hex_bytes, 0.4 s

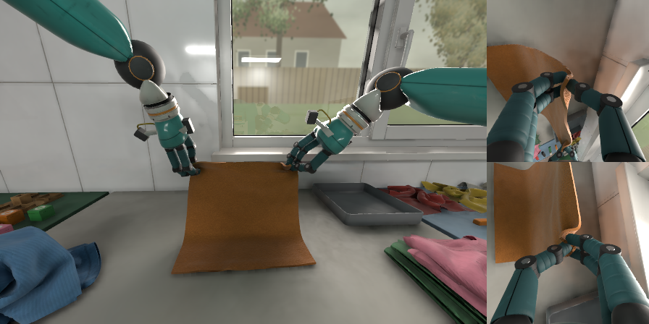R 131 120 404, -58 73 36, 0 -44 90, 0, tips 0 -3 141, 12 5 144, -12 7 145. L -131 124 404, 17 89 43, 0 -44 90, 0, tips 0 5 142, 12 -9 145, -12 -9 145. Base. Head 0 15. Camera 1081, 0 26 97, 100 0 0

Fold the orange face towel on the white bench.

6DE8E099D7AF8047C6FFF8008008008008008008008008008598E39F57A2800813FFF800800800800800800800800800800800800800800
